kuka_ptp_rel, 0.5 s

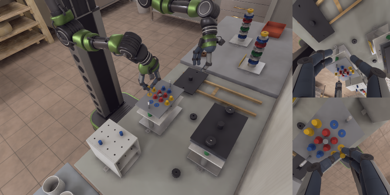R joints -7 5 96 26 -74 132, 527 -125 212, -2 -6 -100, -59 -81 6, 2, tips 0 -10 144, 12 9 146, -12 8 146. L joints -5 27 69 32 -65 148, 666 85 254, -9 -20 -98, 81 -58 4, 43, tips 0 31 145, 12 -29 147, -12 -29 146. Torso joints 825. Base. Camera 952 -577 800, -49 48 -73, 77 64 -9

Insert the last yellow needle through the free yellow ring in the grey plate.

R: PTP_REL {A1 -0.15, A2 0.15, A3 -3.68, A4 0.36, A5 3.12, A6 -1.50}
R: GRIP(0.0)
L: PTP_REL {A1 -0.01, A2 -0.05, A3 0.09, A4 -0.01, A5 -0.03, A6 0.03}
L: GRIP(43.5)
